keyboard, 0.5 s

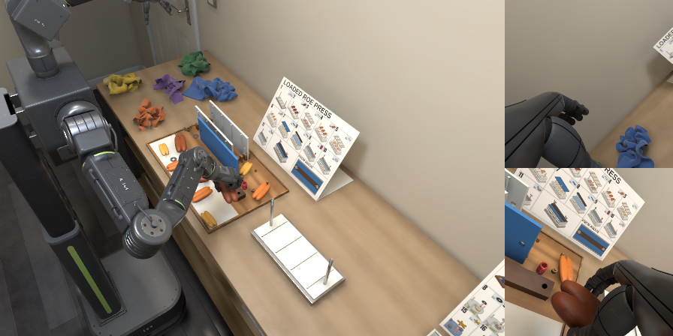R -79 943 839, 1 100 3, 94 -2 33, 43, tips 13 9 104, 20 65 105, 6 65 105, -8 34 49, -18 34 44. L -362 629 1441, 18 98 9, -86 20 -46, 81, tips 13 10 103, 18 -89 104, 3 -90 105, -11 -90 102, -24 -88 86. Base. Camera 1082, 0 71 70, 100 0 0

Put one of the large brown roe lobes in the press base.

R> d106 r46 s63 i5 e17 l1 x15 ring 0 1 -1 little 0 1 -1
